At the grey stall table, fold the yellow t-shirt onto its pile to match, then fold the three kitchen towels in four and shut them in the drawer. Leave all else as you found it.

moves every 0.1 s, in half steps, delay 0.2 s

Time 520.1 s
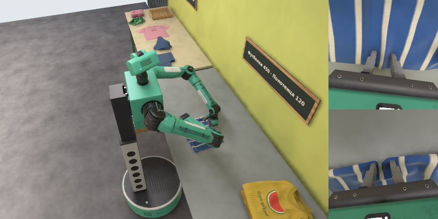C543 R525878570510599504466499594032e559794490 L573880587491600497467500594032e529778653

R500504498500502500497 L498506498500500500497
R500504498
R500504498498500498497
hold
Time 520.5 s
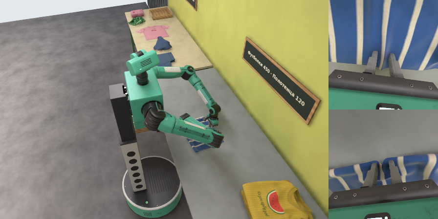C543 R525878570510599505467499594026e559794490 L573880587490599497467500594026e529778653

R500504498500500500497 L496504500500500500495
hold
L496506500500500500497
R500506498498500498497
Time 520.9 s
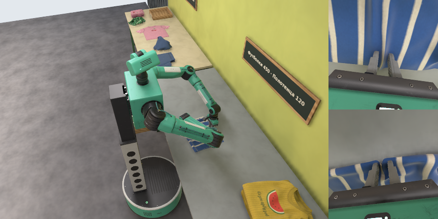C543 R525878570510599504467499594021e559794490 L573879587491600497467500594021e529778653

hold
R500504498
R500504498500500500497 L498504500500500502497
hold
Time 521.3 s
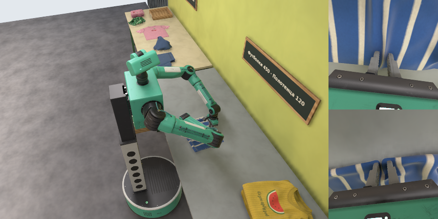C543 R525878570510599504467500594019e559794490 L573880587491600497467500594019e529778653

L498506500500500500497
hold
R500506498500500500494 L496506500500500500497
hold
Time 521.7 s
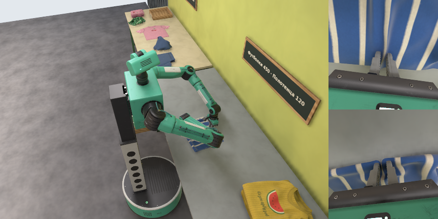C543 R525878570510599504467499594016e559794490 L573880587490599497467500594014e529778653

L496504500500500500497
R500504498
R500504498498500500497 L498506500498500500497
hold
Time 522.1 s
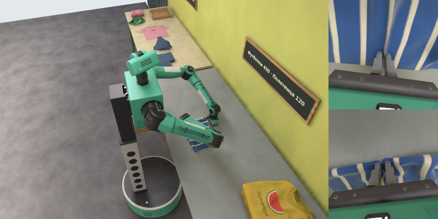C543 R525879570510599505467499594010e559794489 L573879587491600497467500594007e529778653

L496506500500500502505
hold
R498504498500500498495 L498506500500500500495
hold
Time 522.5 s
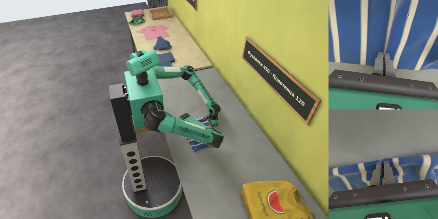C543 R525879570510599504466500594006e559794490 L573879587490599496466500594005e529778653

R498506498
hold
hold
R498504498
hold
hold
L496504502
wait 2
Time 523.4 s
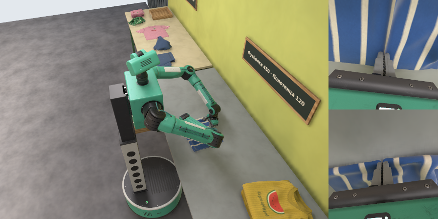C543 R525878570511599504466500594002e559794490 L573879587490599496466500594002e529778653

R498496498 L498494500
R498486498498500502500 L498484500
R498476500 L500476500
R498474500 L500474500
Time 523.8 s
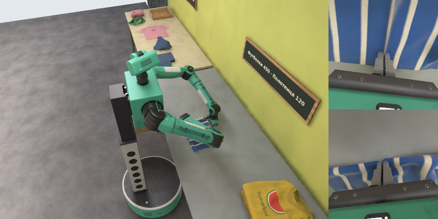C543 R525878569511599504466500594002e559794490 L573879587490599496467500594002e529778654

R496474500 L500472500
R496476498 L498474500
R498484498 L498484500500502502500
hold
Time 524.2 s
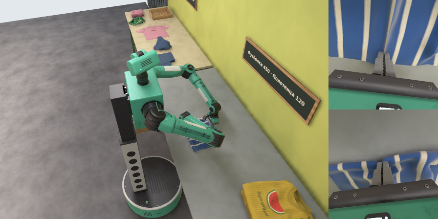C543 R525874570510599503466500594002e560792489 L573874587490599496466500594002e529775655

hold
hold
hold
hold
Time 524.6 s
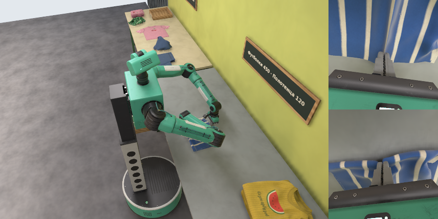C543 R525872569510599503466500594002e561791489 L573873587489599497467500594002e529774655

L498498498500498498513
L498498498500498498528
L498500500
L498502500500500500512
L498504498
L498506498
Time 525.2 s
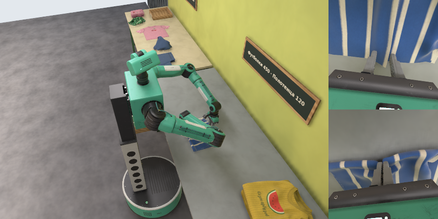C543 R525872569510599503466500594002e561791489 L573873587490599496466500594030e529774655

L496512498
L496516498
L496518498
L498514500
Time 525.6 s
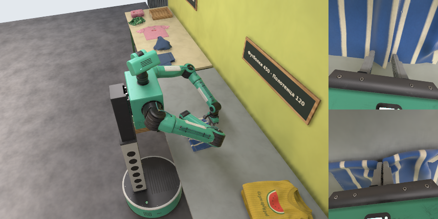C543 R525872569510599503466500594002e561791489 L573874587490599496466500594039e529776655

L500508500
hold
hold
hold
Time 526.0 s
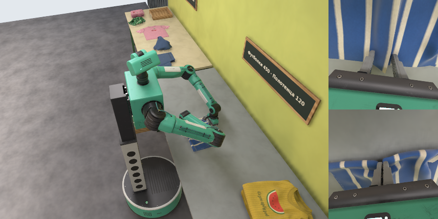C543 R525872569510599503466500594002e561791489 L573878587490599496466500594039e529778654

L498500500
L496502500
L496504500
L498504500
L498506498
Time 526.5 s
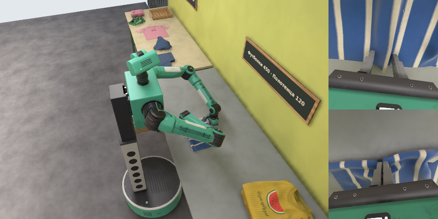C543 R525872569510599503466500594002e561791489 L573878587490599496466500594039e529778654

L498506498
L496504500
L498504500
L498504500502500498496
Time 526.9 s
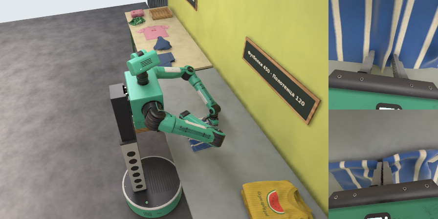C543 R525872569510599503466500594002e561791489 L573879587490599496466500594039e528779653

hold
L498504500500500500497
hold
L496504502500500500497
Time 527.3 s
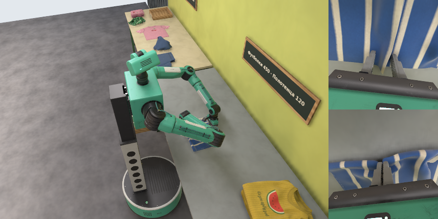C543 R525872569510599503466500594002e561791489 L573879587491600497467500594033e529779653

hold
hold
hold
L496504500500498502495
hold
